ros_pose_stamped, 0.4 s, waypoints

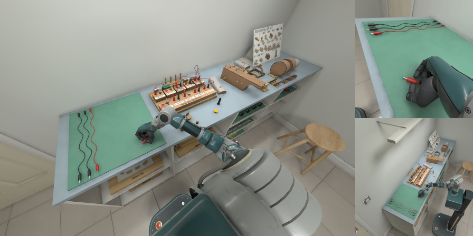R 463 -75 802, -23 36 -91, 83 55 1, 8, tips 18 31 106, 18 63 108, 7 44 74, -10 40 66, -22 40 59. Base. Head -36 52. Camera 112 -47 1397, 50 -36 -78, -58 -81 0
pose: {position: {x: 0.4628, y: -0.0750, z: 0.8020}, orientation: {x: -0.461, y: -0.861, z: -0.106, w: 0.188}}
gripper: {position: 0.0075}
thumb: {thumb_x: 0.0182, thumb_y: 0.0308, thumb_z: 0.1059}
index: {index_x: 0.0178, index_y: 0.0628, index_z: 0.1077}
middle: {middle_x: 0.0067, middle_y: 0.0440, middle_z: 0.0739}
ring: {ring_x: -0.0096, ring_y: 0.0403, ring_z: 0.0658}
little: {little_x: -0.0216, little_y: 0.0396, little_z: 0.0591}
base: {forward: 0.0000, left: 0.0000, turn_left: 0.000}
head: {pan: -0.621, tilt: 0.901}

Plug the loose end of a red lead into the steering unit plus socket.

pose: {position: {x: 0.4614, y: -0.0758, z: 0.7973}, orientation: {x: -0.460, y: -0.862, z: -0.103, w: 0.187}}
gripper: {position: 0.0007}
thumb: {thumb_x: 0.0172, thumb_y: 0.0347, thumb_z: 0.1067}
index: {index_x: 0.0179, index_y: 0.0563, index_z: 0.1076}
middle: {middle_x: 0.0067, middle_y: 0.0438, middle_z: 0.0723}
ring: {ring_x: -0.0096, ring_y: 0.0404, ring_z: 0.0651}
little: {little_x: -0.0213, little_y: 0.0395, little_z: 0.0586}
base: {forward: -0.0002, left: -0.0003, turn_left: 0.000}
head: {pan: -0.622, tilt: 0.902}
